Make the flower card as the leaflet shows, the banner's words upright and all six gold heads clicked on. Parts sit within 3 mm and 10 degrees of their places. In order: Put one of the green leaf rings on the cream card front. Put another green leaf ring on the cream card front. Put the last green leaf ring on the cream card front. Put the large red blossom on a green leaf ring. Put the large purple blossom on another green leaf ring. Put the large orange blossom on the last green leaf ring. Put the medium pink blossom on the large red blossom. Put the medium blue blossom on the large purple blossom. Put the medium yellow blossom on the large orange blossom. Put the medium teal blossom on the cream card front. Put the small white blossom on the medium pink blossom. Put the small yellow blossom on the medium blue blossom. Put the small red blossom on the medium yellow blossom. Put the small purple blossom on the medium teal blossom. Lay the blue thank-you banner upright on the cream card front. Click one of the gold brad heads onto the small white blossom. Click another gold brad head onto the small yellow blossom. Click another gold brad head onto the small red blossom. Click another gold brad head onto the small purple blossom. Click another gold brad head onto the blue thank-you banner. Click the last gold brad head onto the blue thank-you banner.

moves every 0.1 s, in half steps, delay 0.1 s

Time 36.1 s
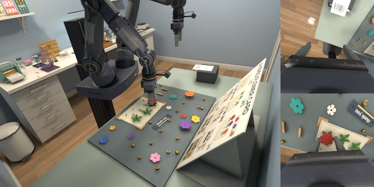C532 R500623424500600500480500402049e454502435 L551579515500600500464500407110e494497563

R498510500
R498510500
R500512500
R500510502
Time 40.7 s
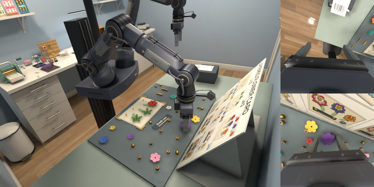C532 R533627379500600500480500402061e476529417 L551579515500600500464500407110e494497563

R500498502500500500486
hold
hold
hold
hold
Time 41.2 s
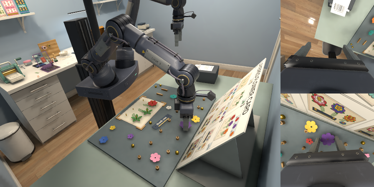C532 R533627379500600500480500402049e476529417 L551579515500600500464500407110e494497563

hold
R498496502
R498486502
R496474504500498500500
R481464514500492500500
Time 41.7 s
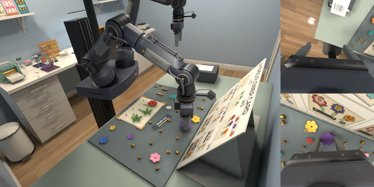C532 R533626379500600500481500402049e476529417 L551579515500600500464500407110e494497563

R461460529500484500500
R442464543500480500500
R431470552500480500500
R423480555500480500500
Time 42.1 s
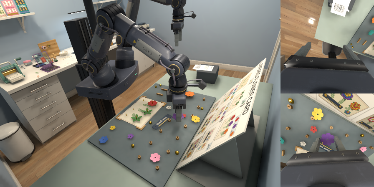C532 R524618386500600500492500400049e469519420 L551579515500600500464500407110e494497563

R423486557500480500500
R423492557500480500500
R423498555500480502500
R423506555500480502500
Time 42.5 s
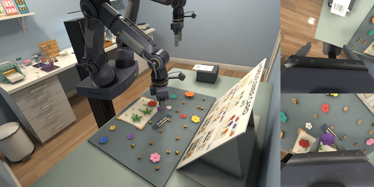C532 R509616397501600500506500400049e456508424 L551579515500600500464500407110e494497563

R425510556500480500500
R438514545502480500500
R455516532502482500500
R472516520500488502500
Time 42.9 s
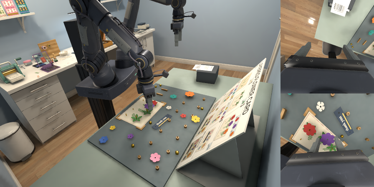C532 R495619407500600500520500402049e446502427 L551579515500600500464500407110e494497563

R485512511
R493506505
hold
hold
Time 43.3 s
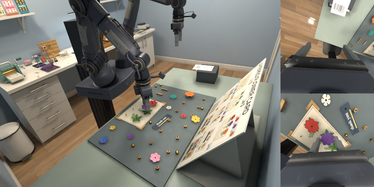C532 R492621409500600500524500403049e445502428 L551579515500600500464500407110e494497563

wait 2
R500502502
R500506502
R500510502
R498510502
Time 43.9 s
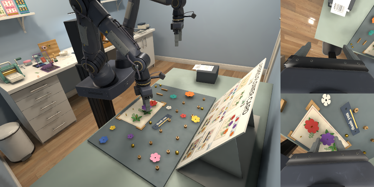C532 R492622410500600500524500403049e446502427 L551579515500600500464500407110e494497563

R498510502
R498510502
R498512502
R498510502
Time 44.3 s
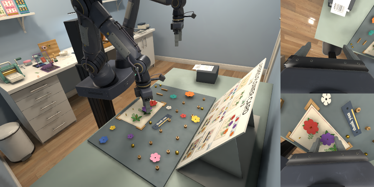C532 R492624410500600500524500403049e448503427 L551579515500600500464500407110e494497563

R500510500
R500510502
R500510502
hold
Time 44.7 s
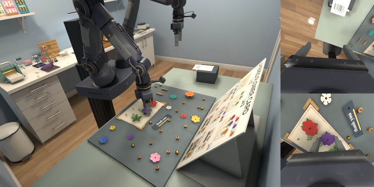C532 R492627410500600500524500403049e450504426 L551579515500600500464500407110e494497563

R498500500
hold
hold
R498498502500500498512
hold
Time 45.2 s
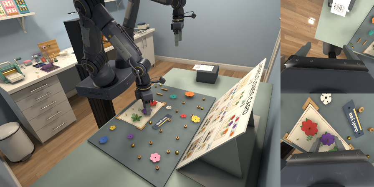C532 R492627410500600500524500403049e450505426 L551579515500600500464500407110e494497563

hold
hold
R500496500
R500482500
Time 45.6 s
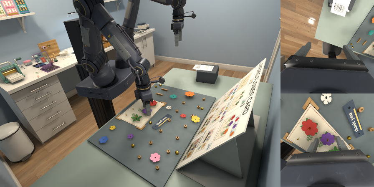C532 R492627410500600500524500403061e450504426 L551579515500600500464500407110e494497563

R506466505500502500500
R525460514500508500500
R550466527500514500500
R573474535500516500500
